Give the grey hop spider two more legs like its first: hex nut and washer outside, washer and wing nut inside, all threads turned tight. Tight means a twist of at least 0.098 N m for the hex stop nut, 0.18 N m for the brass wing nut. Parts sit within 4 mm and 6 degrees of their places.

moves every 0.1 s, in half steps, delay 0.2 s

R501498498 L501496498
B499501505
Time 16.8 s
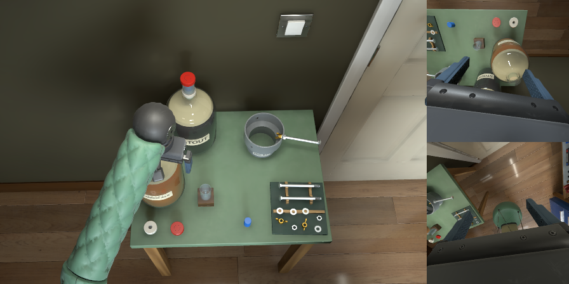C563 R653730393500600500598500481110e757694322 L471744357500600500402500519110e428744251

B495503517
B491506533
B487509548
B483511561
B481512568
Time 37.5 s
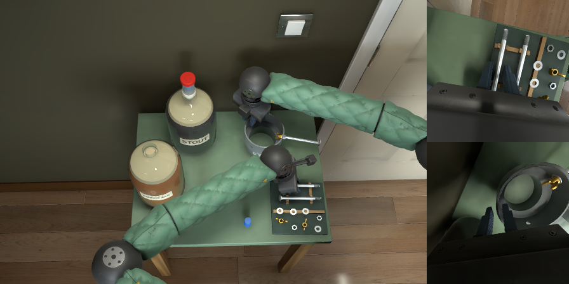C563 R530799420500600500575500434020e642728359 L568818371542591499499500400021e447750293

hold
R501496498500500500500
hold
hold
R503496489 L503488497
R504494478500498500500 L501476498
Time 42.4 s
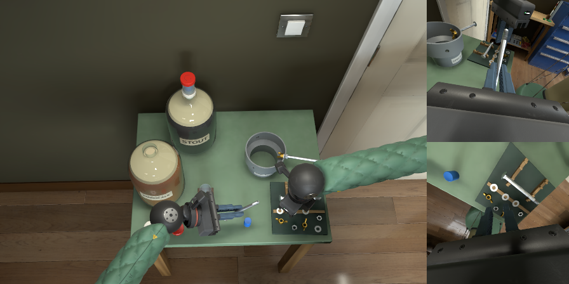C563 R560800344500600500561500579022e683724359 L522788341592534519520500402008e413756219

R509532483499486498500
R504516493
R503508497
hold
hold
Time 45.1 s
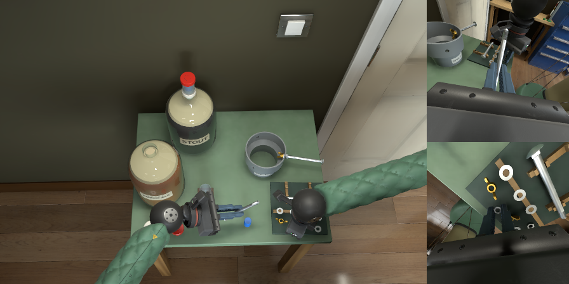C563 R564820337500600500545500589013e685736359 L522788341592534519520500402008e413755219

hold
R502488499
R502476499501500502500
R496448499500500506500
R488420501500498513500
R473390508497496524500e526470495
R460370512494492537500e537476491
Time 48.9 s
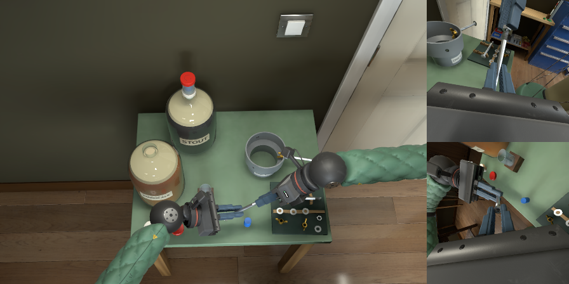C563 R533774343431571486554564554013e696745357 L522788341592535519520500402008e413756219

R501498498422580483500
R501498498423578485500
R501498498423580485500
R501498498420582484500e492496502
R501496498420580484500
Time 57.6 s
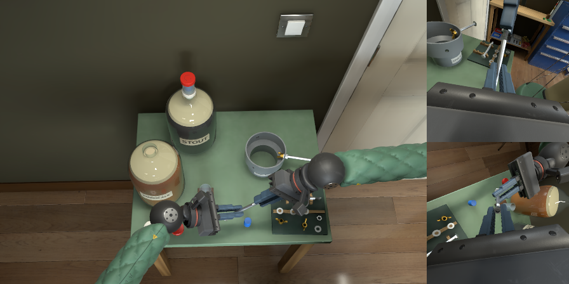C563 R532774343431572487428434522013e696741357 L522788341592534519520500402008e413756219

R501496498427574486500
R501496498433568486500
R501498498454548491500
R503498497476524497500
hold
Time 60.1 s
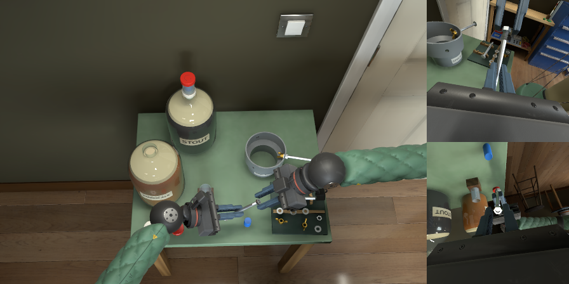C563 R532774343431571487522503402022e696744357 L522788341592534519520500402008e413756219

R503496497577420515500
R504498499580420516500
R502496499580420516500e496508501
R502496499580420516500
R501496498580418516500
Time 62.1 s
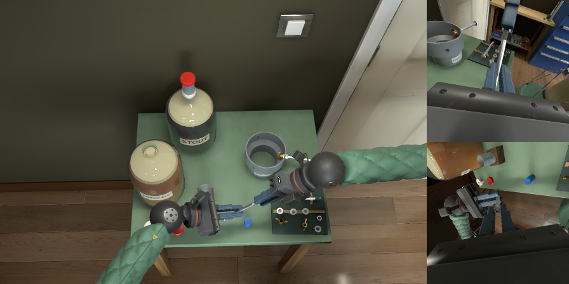C563 R532774343431571486572569491013e696745357 L522788341592535519520500402008e413756219

R501496498423580485500
R502498499423580485500e496504501
R502498499425578485500
R502498499423580485500
R501498498423582485500e494500502
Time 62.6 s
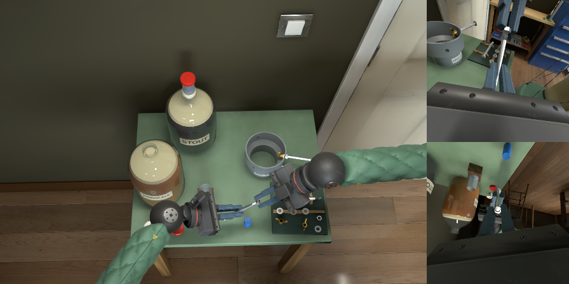C563 R532774343431571486540522411013e696744357 L522788341592535519520500402008e413756219

R503498497421582486500
R503498497421580486500
R502498499420580484500e494502502
R502498499422580483500
R501498498420582484500
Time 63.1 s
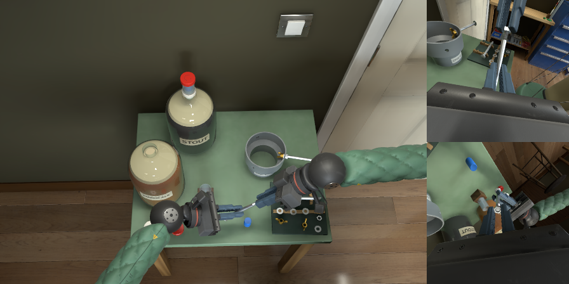C563 R532774343430571487470455416013e696744357 L522788341592535519520500402008e413756219

R503498497421582486500e496500501
R503496497423580485500
R501496498420580484500
R501496498423578485500
R501498498423580485500
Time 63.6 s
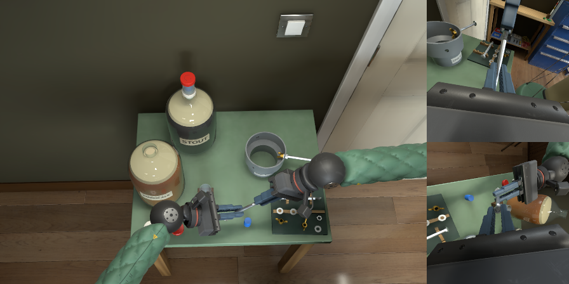C563 R532774343431571487428431502013e696741357 L522788341592535518520500402008e413756219

R501498498421582486500e496500501
R501496498427574486500
R501496498434566488500
R501498498454548491500
R503498497478522496500
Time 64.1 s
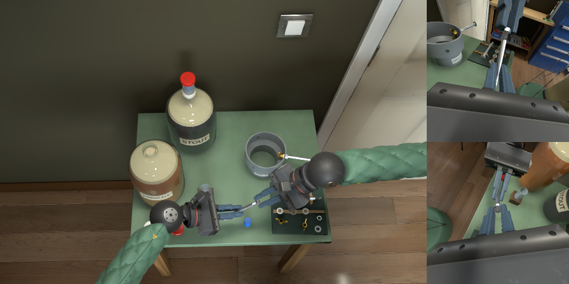C563 R532774343431571486453471583013e696740357 L522788341592534519520500402008e413755219

hold
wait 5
R503498497500500500500
hold
hold
R504496499504496501510
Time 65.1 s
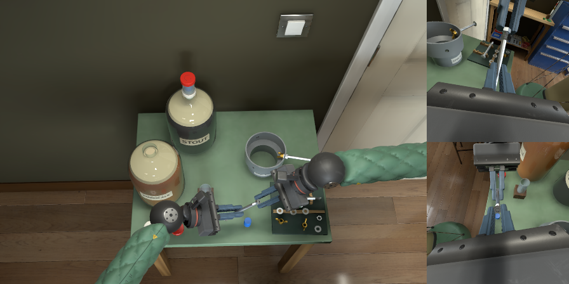C563 R532774343431571486467486593013e696740357 L522788341592534518520500402008e413756219

R504496499524476505509
R503496497546452509500
R501498498564432512500e494510502
R502496499575424513500
R502496499577420515500
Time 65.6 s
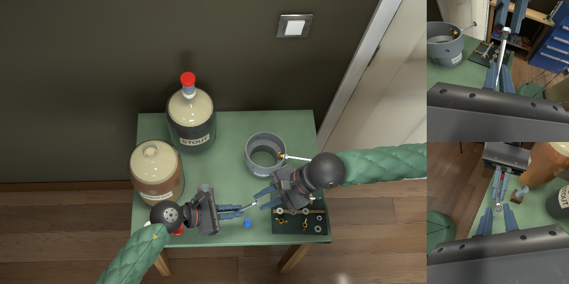C563 R532774343431571486448464577022e696741357 L522788341592534519520500402008e413756219

R501496498580420516500
R501498498578422517500e496508501
R502498499578420517500
R502496499577420515500
R502496499580420516500
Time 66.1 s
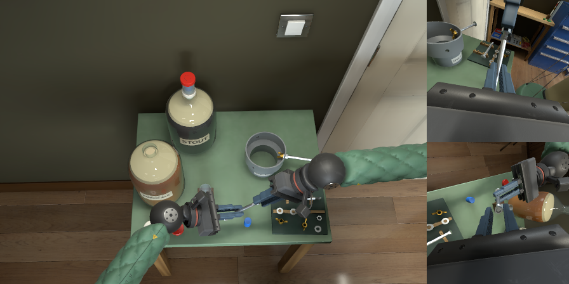C563 R532774343431571487430430489022e696742357 L522788341592534519520500402008e413756219

R501498498578420517500
R503498497580418516500e492508500
R501496498577420515500
R501496498577420515500
R501500498580418516500
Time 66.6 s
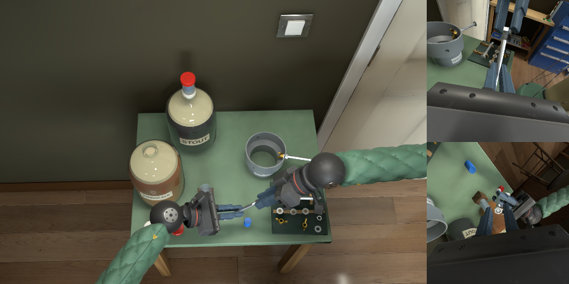C563 R532774343431571487478462410022e696743357 L522788341592534519520500402008e413756219

R504498499580420516500e498510501
R504496499580420516500
R502494499580418516500
R501496498577420515500
R501498498575422515500e496508501
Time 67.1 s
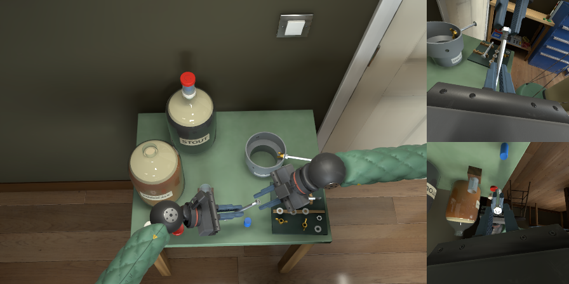C563 R532774343431571487548531418022e696744357 L522788341592534519520500402008e413756219

R501498498578418517500
R502496499580420516500
R504496499580420516500
R503496497580418516500e490506501
R503498497579418514500
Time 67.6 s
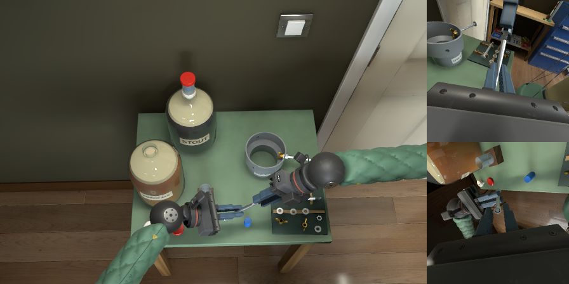C563 R532774343430570486571571503022e696745357 L522788341592534519520500402008e413756219

R501498498577422515500
R502498499573426514500
R502498499562436513478
R502498499523476506500
R503498497476526495500e494498502
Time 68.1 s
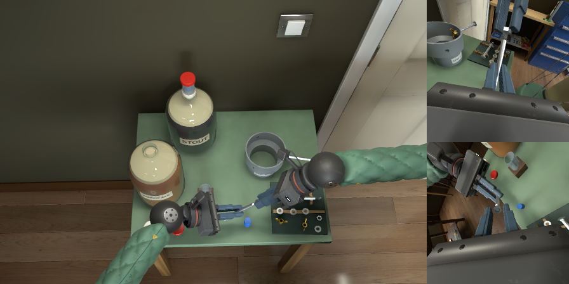C563 R532774343431571486530546584022e695746357 L522788341592534519520500402008e413756219

R501496498442560488500
R501496498427576486500
R502498499423580485500
R502498499421580486500e496500501
R502498499420582484500
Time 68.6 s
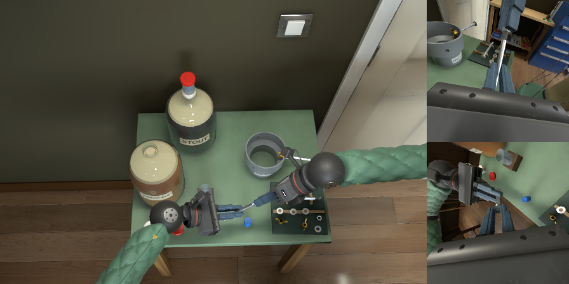C563 R532774343431571486557566550013e696746357 L522788341592534519520500402008e413756219

R502496499423580485500
R502496499423580485500
R504498499423580485500
R502498499423580485500
R502498499420582484500e494496502
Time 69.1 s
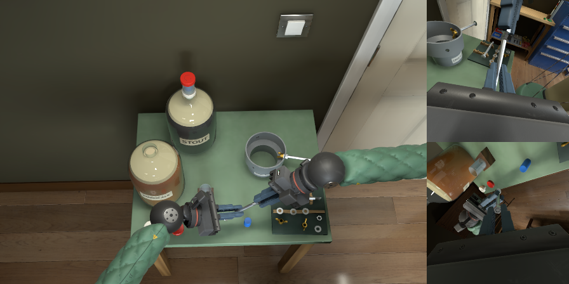C563 R532774343431571486567557453013e696745357 L522788341592535519520500402008e413756219

R502496499420582484500
R501496498422582483500
R503498497423580485500
R504498499423580485500
R504498499421582486500
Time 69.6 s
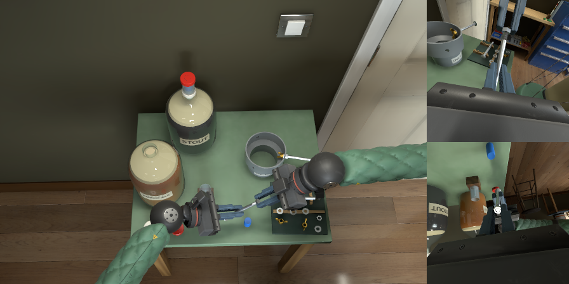C563 R532774343431571486513494401013e696743357 L522788341592534519520500402008e413756219

R502498499423580485500e494496502
R501498498423580485500
R501496498422580483500
R503498497422580483500
R504498499423580485500
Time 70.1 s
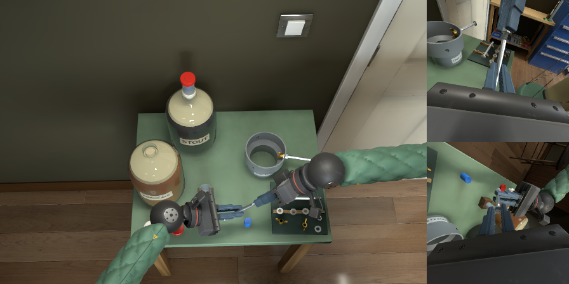C563 R532774343431571487446437444013e696742357 L522788341592535519520500402008e413756219

R504498499423580485500
R502496499423580485500e494498502
R501496498420580484500
R501496498423580485500
R501498498427576486500
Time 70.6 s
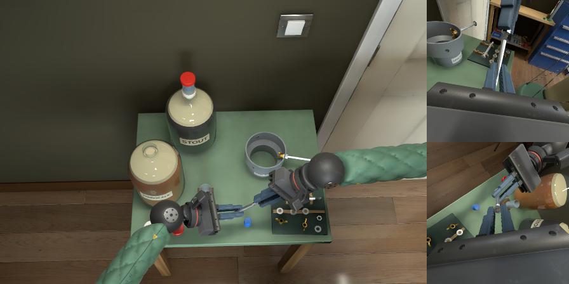C563 R532774343431571487431441541013e696742357 L522788341592535519520500402008e413756219

R503496497433570486500e494498502
R504496499454548491500
R502496499478522496500
hold
hold
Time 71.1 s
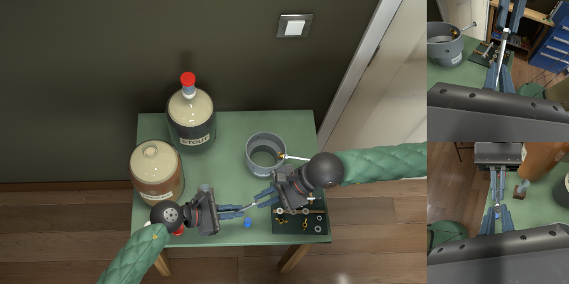C563 R532774343431571486465485593013e695740357 L522788341592534519520500402008e413756219

R503498497505496503510
R503498497524476505509
R503498497546452509500
R501496498564434512500e494506502
R502496499573424516500
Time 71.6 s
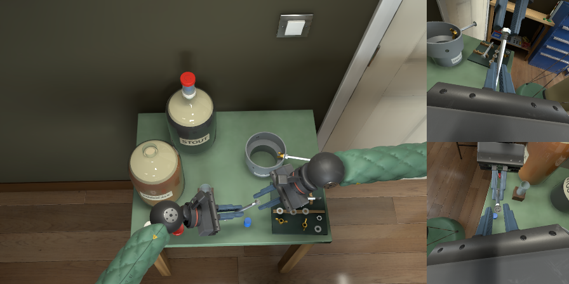C563 R532775343431571486456475586022e696741357 L522788341592534519520500402008e413756219

R502496499578422517500
R501498498580420516500
R501496498578420517500e496506501
R501496498577420515500
R504496499577422515500
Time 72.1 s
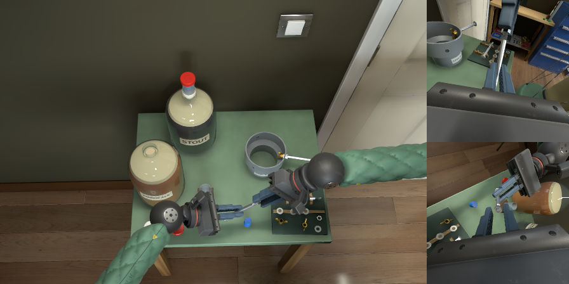C563 R532775343431571487428431508022e696742357 L522788341592534519520500402008e413756219

R501498498578420517500
R502498499580418516500
R502498499580420516500
R503496497580420516500e498506501
R503498497577420515500
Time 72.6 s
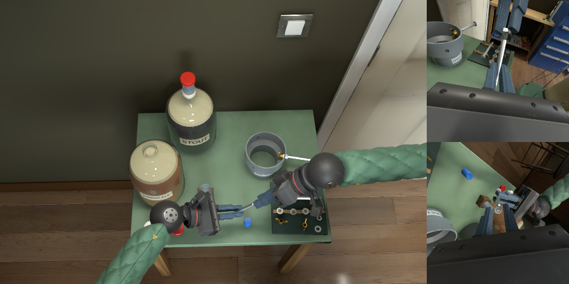C563 R532774343431571487465451420022e695743357 L522788341592534519520500402008e413756219

R501496498577418515500
R501498498575420515500
R501498498578420517500e496506501
R504496499580420516500
R504496499580420516500
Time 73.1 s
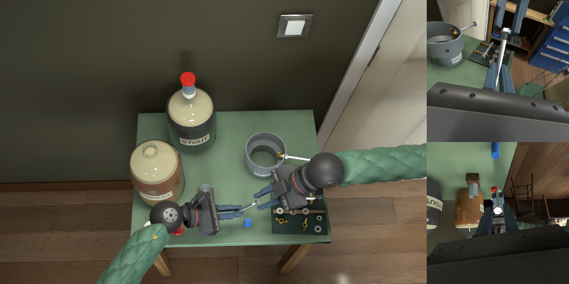C563 R532775343431571486536516408022e695744357 L522788341592534519520500402008e413756219

R503498497580420516500
R501498498577420515500
R501496498577420515500
R501496498578418517500e490506501
R503498497577420515500
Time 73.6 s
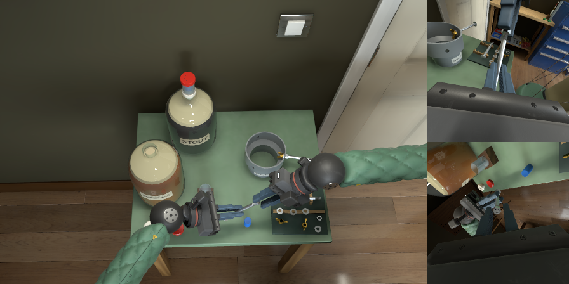C563 R532775343431571486572567484022e696745357 L522788341592534519520500402008e413756219

R504496499577420515500
R502498499577422515500
R502498499572428516500
R501498498562436513478e496506501
R503496497524476503500
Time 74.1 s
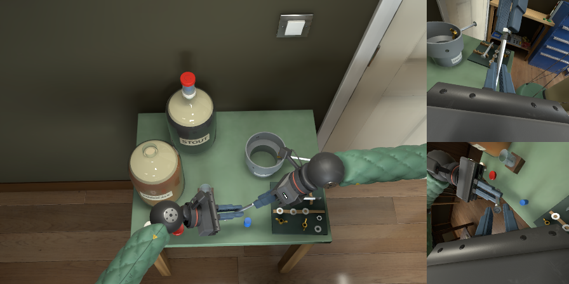C563 R532775343431571486541554574022e695746357 L522788341592534519520500402008e413756219

R501496498476524495500
R501498498440560488500
R502498499427576486500
R502496499423580485500e496500501
R504498499423580485500
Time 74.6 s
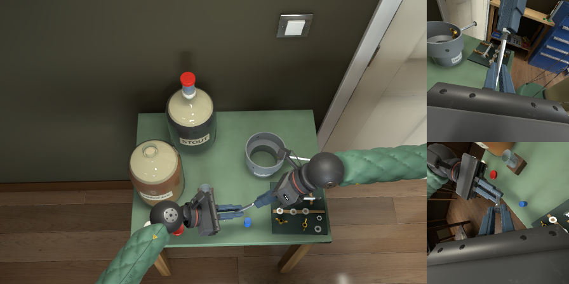C563 R532775343431571486547559565013e695746357 L522788341592534519520500402008e413756219

R503498497423580485500
R502498499423580485500
R502498499422580483500e494500502
R502498499422582483500
R502498499423580485500
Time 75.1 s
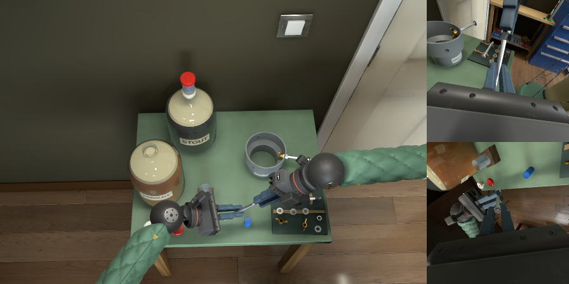C563 R532775343430570486571564471013e696746357 L522788341592535519520500402008e413756219

R504498499423580485500
R504498499422580483500e494498502
R504498499424580483500
R501498498422582483500
R501498498423580485500
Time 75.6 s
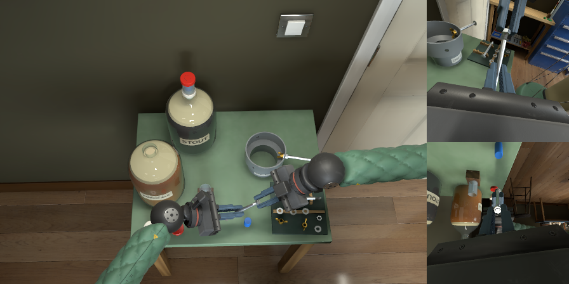C563 R532775343430571486527508404013e696745357 L522788341592535519520500402008e413756219

R503498497420582484500e494498502
R504498499422580483500
R503498497422580483500
R503498497422580483500
R503498497423580485500
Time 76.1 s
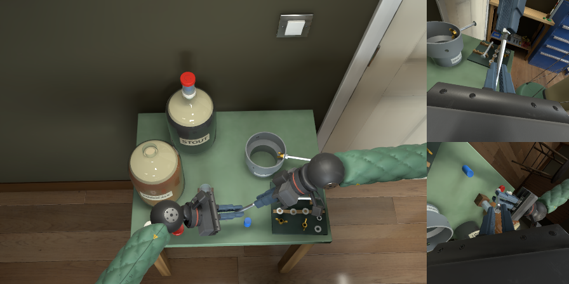C563 R532775343431571487457444429013e696743357 L522788341592535518520500402008e413756219

R503498497420580484500e494498502
R503498497420580484500
R501498498422580483500
R501498498422580483500
R503498497420582484500
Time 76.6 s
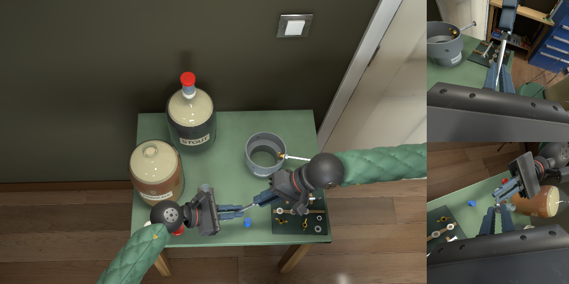C563 R532775343431571486428434521013e696742357 L522788341592535518519500402008e413756219

R503498497425576485500
R503496497433566486500
R501496498454548491500
R501498498478522496500
hold
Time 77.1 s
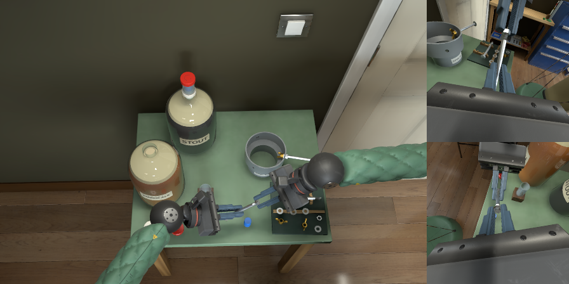C563 R532775343431571486462481590013e695742357 L522788341592534519520500402008e413756219

R503498497500500500500
R503496497
R501496498500500500510
R501496498515484502509
R501498498538460508500e494502502
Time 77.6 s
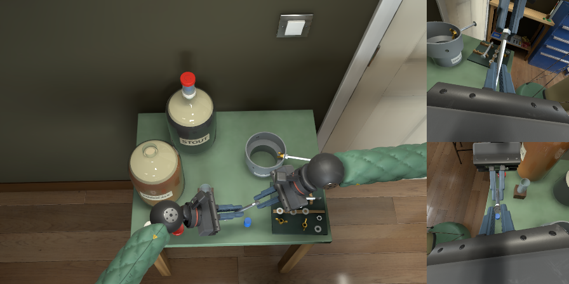C563 R532775343431571486467485593013e696742357 L522788341592534518520500402008e413756219

R502498499560438512500
R504496499571428515500
R503496497575422515500
R502496499578420517500
R502496499580418516500e496508501
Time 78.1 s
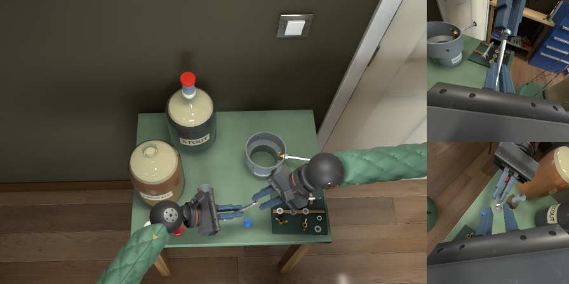C563 R532775343431571486435447555022e695742357 L522788341592534519520500402008e413756219

R501498498577422515500
R501498498578422517500
R501498498578420517500
R504496499580418516500e498506501
R502496499580420516500
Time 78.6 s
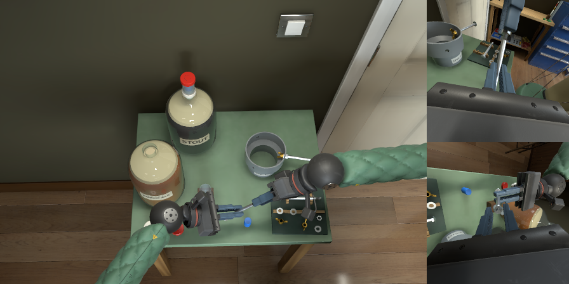C563 R531775343431571487439433458022e695743357 L522788341592534519520500402008e413756219

R502496499578420517500
R501498498580418516500
R501498498580418516500e496508501
R501496498580420516500
R504496499580420516500
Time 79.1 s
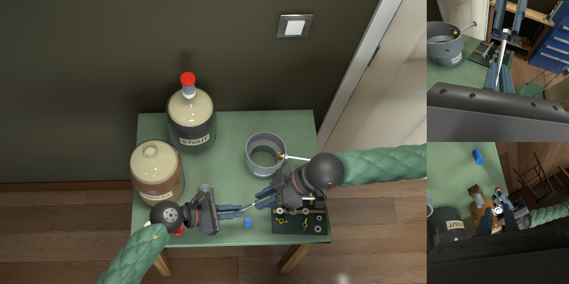C563 R531775343430571486501483402022e695744357 L522788341592534519520500402008e413756219

R503498497577420515500
R501496498577420515500
R501496498580420516500e490504501
R502496499580420516500
R504496499577420515500
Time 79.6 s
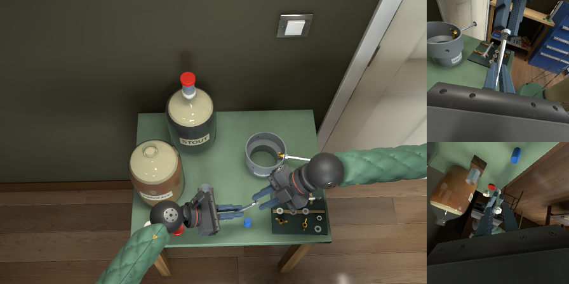C563 R531775343431571486562549439022e695745357 L522788341592534519520500402008e413756219

R503498497577418515500
R501498498578420517500
R502498499580420516500e494504502
R502498499580420516500
R501496498575424513500
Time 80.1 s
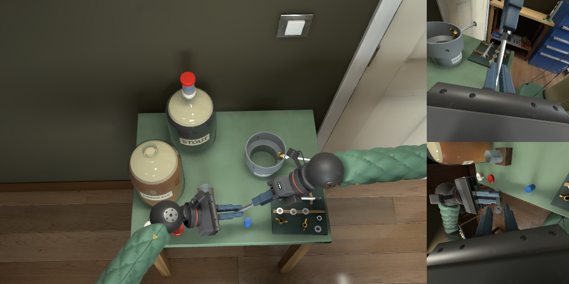C563 R531775343431571486563569535022e695746357 L522788341592534519520500402008e413755219

R501494498569430513500
R504496499542458508478
R504498499491508498500
R501498498454548491500e494500502
R501498498431570487500
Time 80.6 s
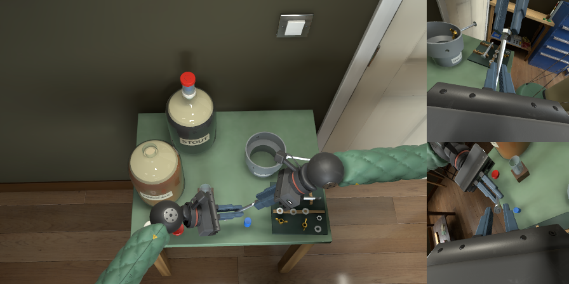C563 R532775343431571486524540589022e695746357 L522788341592534519520500402008e413756219

R501498498425578485500
R502498499423580485500
R502496499423580485500e496500501
R502498499420582484500
R501496498420582484500
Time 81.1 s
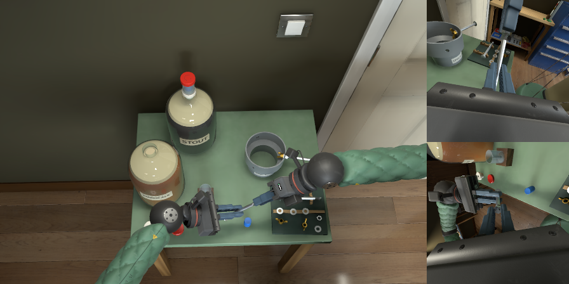C563 R531775343431571486568571520013e695746357 L522788341592534519520500402008e413756219

R501498498423580485500
R502498499423580485500
R502498499423580485500e496500501
R501498498421582486500
R501496498423582485500
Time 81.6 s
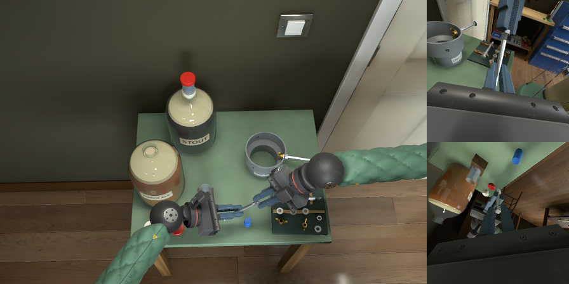C563 R531775343431571486556540427013e695745357 L522788341592535519520500402008e413756219

R501498498423580485500
R502498499422580483500e492498502
R502498499423580485500
R501496498423580485500
R501498498423580485500
